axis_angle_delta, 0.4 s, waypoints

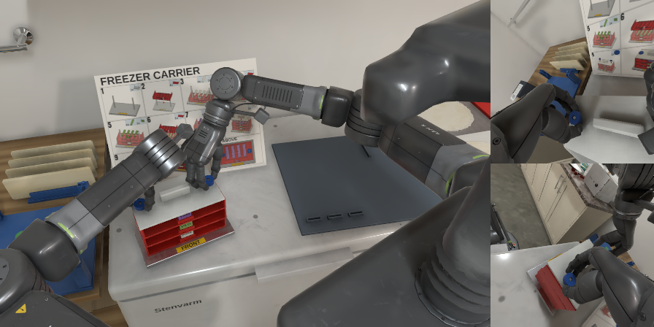R 525 -20 136, -1 1 -100, -34 94 1, 23, tips 15 28 125, 24 65 126, 6 65 126, -10 40 65, -22 39 60. L 545 141 137, 0 -1 -100, -87 -50 0, 27, tips 15 -24 124, 24 -65 126, 6 -66 125, -10 -40 66, -21 -39 60. Base. Camera -43 246 782, 61 -39 -69, -54 -84 0

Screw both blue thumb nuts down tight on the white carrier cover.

right position: 0.0 0.1 0.0; rotation: -0.02 -0.01 -1.00 15.3; gripper: 0.5; thumb: 0.1 1.6 -0.5; index: -0.1 -0.8 -0.2; middle: 0.0 -0.6 -0.2; ring: 0.0 0.0 -0.2; little: 0.0 0.0 -0.2
left position: -0.1 0.0 0.0; rotation: 0.01 0.01 -1.00 15.7; gripper: 2.1; thumb: 0.0 -0.1 0.0; index: 0.0 0.3 0.0; middle: 0.0 0.7 0.0; ring: 0.0 0.0 0.0; little: 0.0 0.0 0.0
base: 0.0 0.0 0.0
